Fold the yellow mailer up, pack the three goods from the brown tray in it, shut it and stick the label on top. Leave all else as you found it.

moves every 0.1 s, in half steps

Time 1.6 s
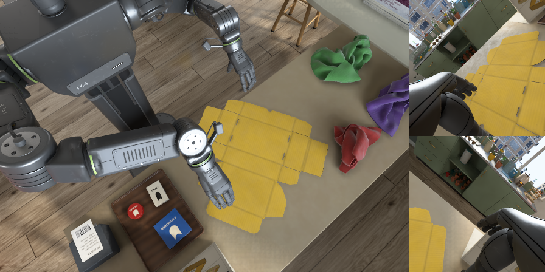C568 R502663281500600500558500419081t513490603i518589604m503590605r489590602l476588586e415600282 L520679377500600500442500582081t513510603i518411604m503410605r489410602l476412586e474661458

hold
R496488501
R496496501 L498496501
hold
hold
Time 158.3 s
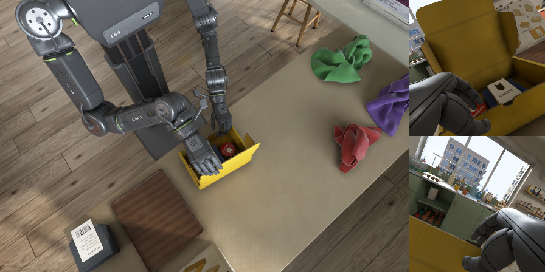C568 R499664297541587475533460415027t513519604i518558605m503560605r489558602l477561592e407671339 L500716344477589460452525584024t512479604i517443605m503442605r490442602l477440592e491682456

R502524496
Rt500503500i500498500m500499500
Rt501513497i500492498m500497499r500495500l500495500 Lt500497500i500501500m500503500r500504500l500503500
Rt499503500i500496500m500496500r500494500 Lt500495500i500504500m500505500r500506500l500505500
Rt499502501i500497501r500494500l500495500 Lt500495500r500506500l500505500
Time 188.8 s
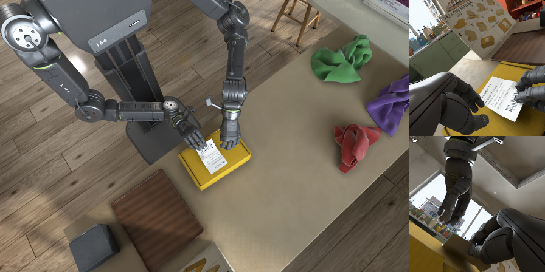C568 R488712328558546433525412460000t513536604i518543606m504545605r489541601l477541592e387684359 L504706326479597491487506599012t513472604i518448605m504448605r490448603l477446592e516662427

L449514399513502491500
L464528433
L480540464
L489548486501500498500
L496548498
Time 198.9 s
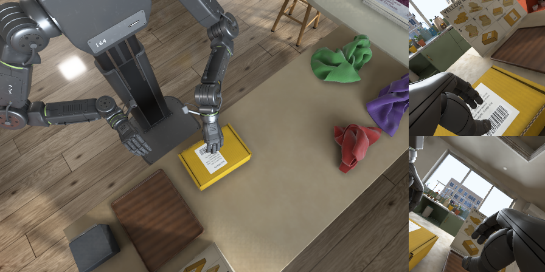C568 R438697322554569452537429440030t512518605i517561606m503561606r489561602l477562592e333666345 L492707328484598490470505595025t512479605i518442605m503441606r489442602l477440592e508669427

L577480598488508505500
R501498503 L590490611486508506500m500501500
L597494616485510508500
L600494620485510508500e556404627
L600496620485510508500e553390615
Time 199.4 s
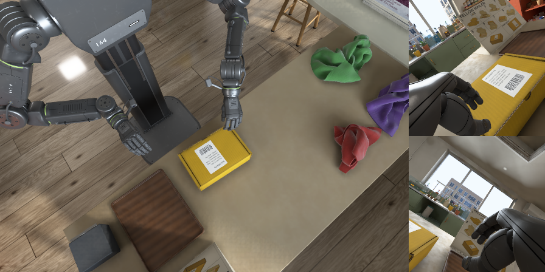C568 R439697322554569452537429440030t512518605i517561606m503561606r489561602l477562592e333666345 L510705349479596482476513596024t512479605i518442605m503442606r489442602l477440592e519658451

L598494619485510508500
L591496609486508506500
L579494594488504505500
L561496567492502503500
L535496537
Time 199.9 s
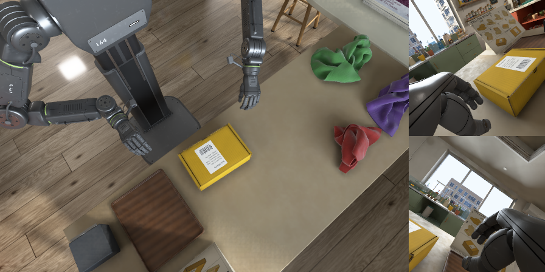C568 R439697322554569452537429440030t512518605i517561606m503561606r489561602l477562592e333666345 L525704367474593475480520596024t512479605i518442605m503442606r489442602l477440592e526637467

L514498516
hold
hold
hold
hold
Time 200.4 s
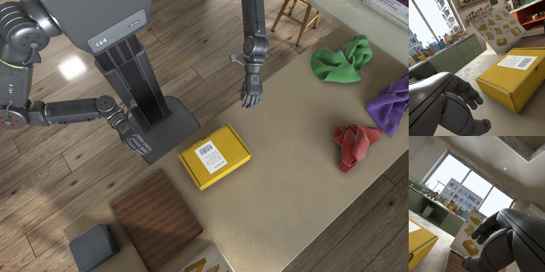C568 R439697322554569452537429440030t512518605i517561606m503561606r489561602l477562592e333666345 L527704369474593474480521596024t512479605i518442605m503442606r489442602l477440592e526635468

hold
hold
hold
hold
hold
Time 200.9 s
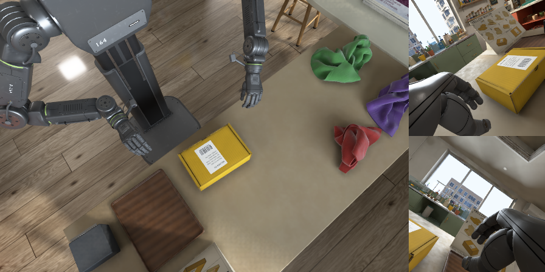C568 R439697322554569452537429440030t512518605i517561606m503561606r489561602l477562592e333666345 L527704369474593475480521596024t512479605i518442605m503442606r489442602l477440592e526635468

done
